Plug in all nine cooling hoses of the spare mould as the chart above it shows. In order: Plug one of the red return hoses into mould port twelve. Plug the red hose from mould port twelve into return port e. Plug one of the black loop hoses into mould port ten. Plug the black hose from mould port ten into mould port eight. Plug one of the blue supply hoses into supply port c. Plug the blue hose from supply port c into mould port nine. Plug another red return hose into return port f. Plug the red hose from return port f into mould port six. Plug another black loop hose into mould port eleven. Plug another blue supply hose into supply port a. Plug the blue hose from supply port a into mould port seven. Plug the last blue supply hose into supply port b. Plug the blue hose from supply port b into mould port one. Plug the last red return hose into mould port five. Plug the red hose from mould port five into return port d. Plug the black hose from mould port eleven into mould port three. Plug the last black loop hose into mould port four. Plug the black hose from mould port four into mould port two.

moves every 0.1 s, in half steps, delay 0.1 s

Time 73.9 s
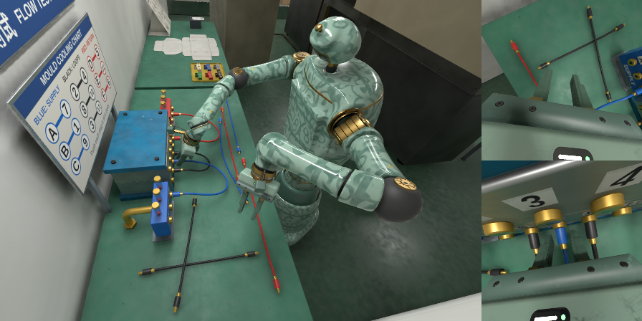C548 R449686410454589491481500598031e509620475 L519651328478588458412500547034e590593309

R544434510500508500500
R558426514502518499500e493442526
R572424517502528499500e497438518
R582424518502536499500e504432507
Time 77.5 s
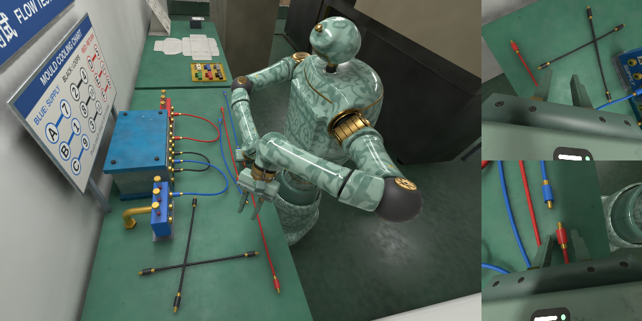C548 R522697424492588547598499519034e514624466 L519651328478588458412500547034e590593309

hold
hold
R501500502500500500466
hold
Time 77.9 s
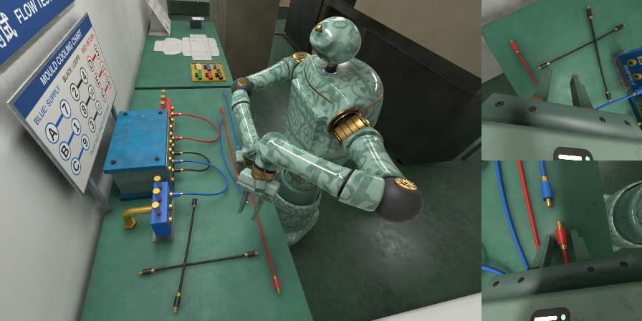C548 R522698424491588546598500519031e514626465 L519651328478588458412500547034e590593309

hold
hold
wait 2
R499472503500498500500
R498446508500494500500
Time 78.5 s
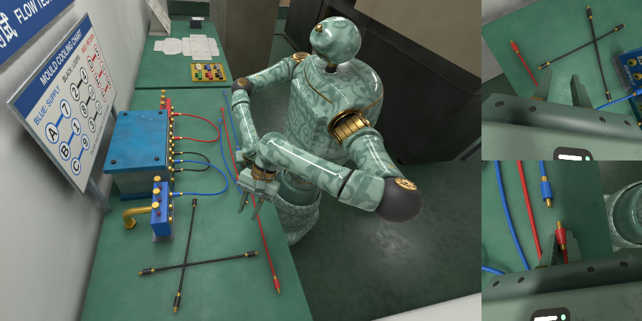C548 R522698424491588546598500519017e514626465 L519651328478588458412500547034e590593309

R492430529500490500500
R484432554502490499500
R476444579502490499500e466454578
R470458596502490499500e468464593
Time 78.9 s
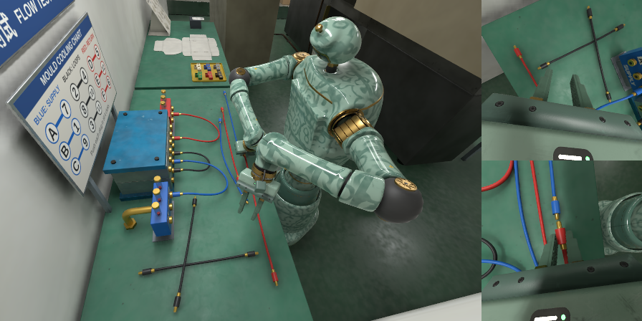C548 R520686430488588545597500525017e510616472 L519651328478588458412500547034e590593309

R467470605502488499500e473466601
R467474605500488500500e482466603
R467476605502490499500e488468606
R466474608503490501500
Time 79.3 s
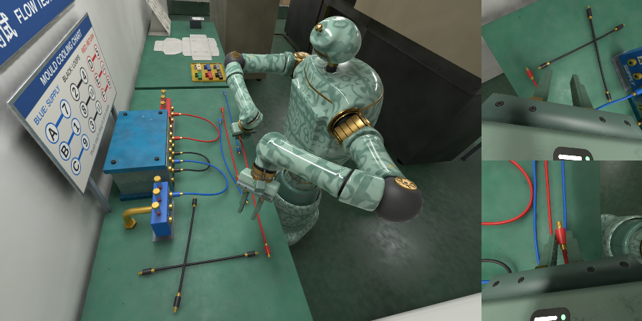C548 R514679450485589544594500533017e504608492 L519651328478588458412500547034e590593309

R466476608503490501500
R467476605500490500500
R467476605500490500500
R466474608503488501500
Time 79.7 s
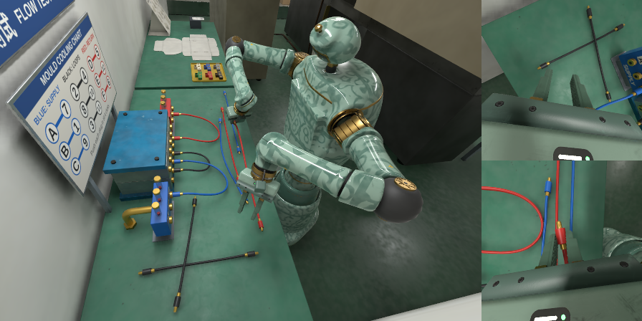C548 R507674472481589542592500540017e505601516 L519651328478588458412500547034e590593309

R467474605503488501500
R467474605502490499500e555480612
R467476605500490500500
R468476607501490502500
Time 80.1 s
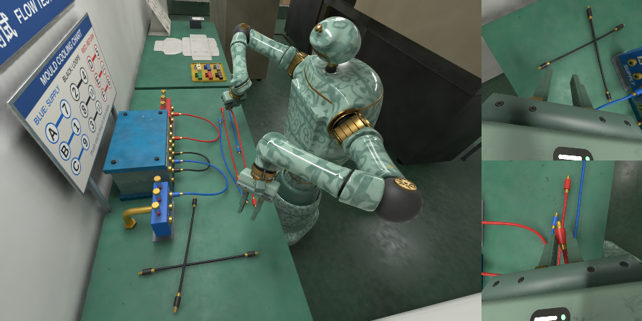C548 R500668494478589541588500547017e515595539 L519651328478588458412500547034e590593309

R468474607503490501500
R467474605503488501500
R464474605503488501500
R461476600501486502500
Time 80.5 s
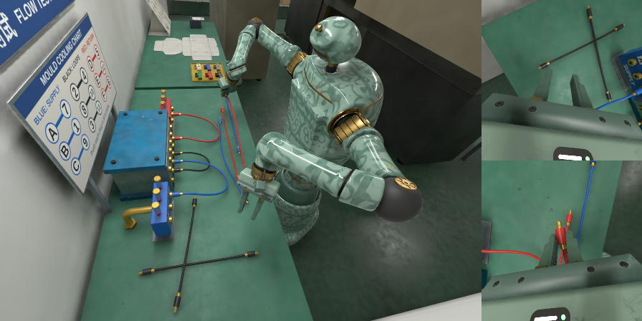C548 R493663516475589539584500554017e531594560 L519651328478588458412500547034e590593309

R448478575501478502500
R435482543503468501500
R429488499503462501500e491508496
R430496463501462502500
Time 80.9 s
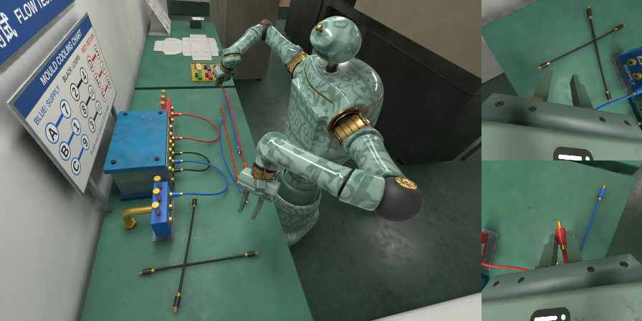C548 R483659531469589534574500567017e543598569 L519651328478588458412500547034e590593309

R434500442500460500500
R434502435498460501500
R433502433498460501500
R434502435498460501500
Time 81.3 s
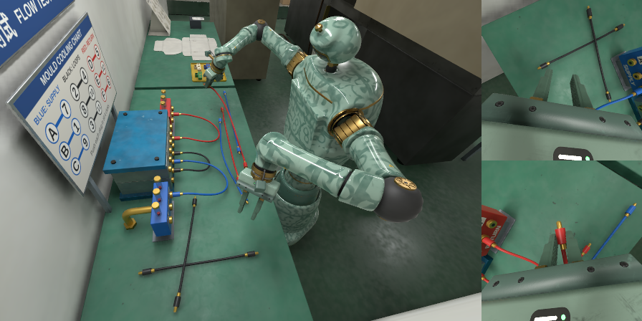C548 R469659522461589525553499585017e535597563 L519651328478588458412500547034e590593309

R434500435498460501500
R434502435499460503500
R439512439499458503500
R447526448498460501500
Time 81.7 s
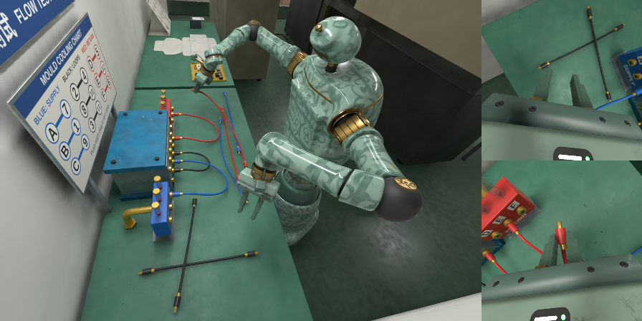C548 R455660509455589513527500596017e526596555 L519651328478588458412500547034e590593309

R455544457498460501500
R466560467498460501500
R473568475498462501500
R476566480498468501500
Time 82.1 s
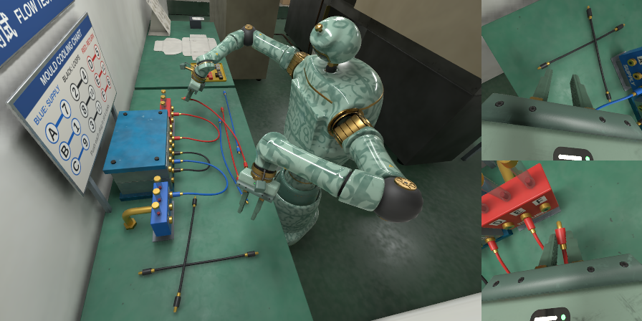C548 R445668500454589499499500600017e520601549 L519651328478588458412500547034e590593309

R474546485501478502500
R473524491501488502500
R481508493
hold
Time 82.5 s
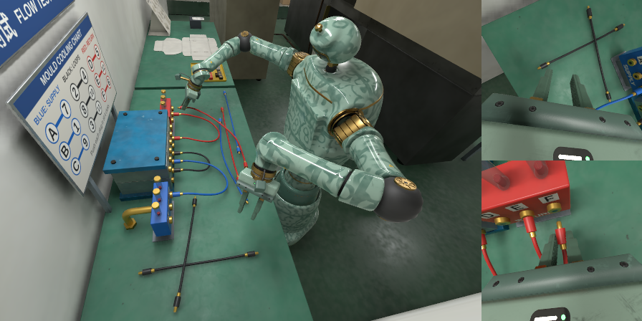C548 R440678496454588492482500598017e517607546 L519651328478588458412500547034e590593309

hold
R501498502
hold
hold
